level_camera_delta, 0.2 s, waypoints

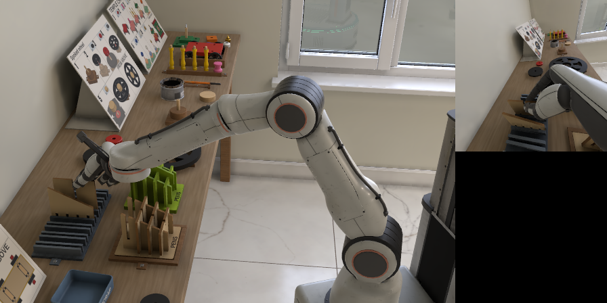R -375 902 1340, -69 71 15, 21 0 98, 0, tips 21 53 177, 23 77 178, 9 62 105, -14 57 94, -30 55 84. Base. Camera 1023, 1 52 86, 100 -1 0

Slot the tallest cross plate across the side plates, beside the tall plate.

R500500500501500501501t504529488i506473488m500500495r500500496l501501496 B501500500
